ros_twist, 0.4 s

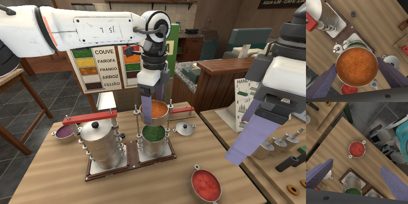R 318 -197 339, 0 0 -100, -73 68 0, 128. L 481 -4 264, 0 0 -100, 93 -37 0, 103. Base. Head 0 37. Camera 157 0 550, 80 0 -61, 0 -100 0

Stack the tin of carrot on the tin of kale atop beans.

right_twist: {linear: {x: 0.000, y: 0.000, z: 0.000}, angular: {x: 0.00, y: 0.00, z: 0.00}}
right_gripper: {position: 0.128}
left_twist: {linear: {x: 0.001, y: 0.000, z: -0.176}, angular: {x: 0.00, y: 0.00, z: 0.00}}
left_gripper: {position: 0.093}
cmd_vel: {linear: {x: 0.000, y: 0.000}, angular: {z: 0.000}}
head: {pan: 0.00, tilt: 0.00}
